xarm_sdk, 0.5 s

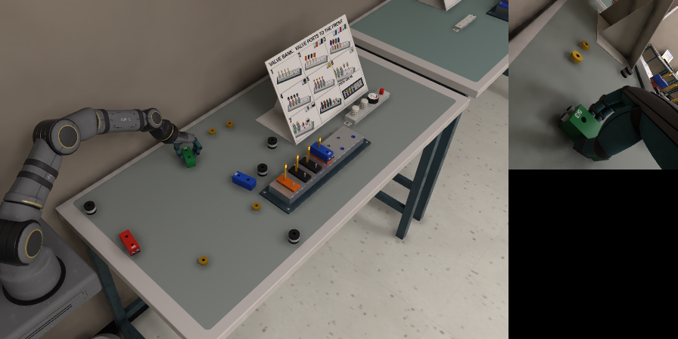R 656 111 21, -1 0 -100, 90 -43 -1, 28, tips 13 19 105, 20 59 106, 6 60 106. Base. Camera -71 -867 1173, 51 48 -71, 68 -73 0
arm.set_servo_cartesian([655.6, 111.2, 21.5, -179.7, 0.1, 64.5])
arm.set_gripper_position(299)
arm.move_thumb(12.6, 18.6, 104.6)
arm.move_index(20.0, 59.4, 105.6)
arm.move_middle(5.6, 59.7, 105.6)
base.move(0.0, 0.0, 0.0)

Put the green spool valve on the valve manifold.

arm.set_servo_cartesian([654.7, 110.4, 26.0, -179.7, 0.1, 64.7])
arm.set_gripper_position(95)
arm.move_thumb(15.9, 53.4, 89.8)
arm.move_index(18.0, 41.4, 99.6)
arm.move_middle(4.7, 42.5, 98.0)
base.move(0.0, 0.1, 0.0)
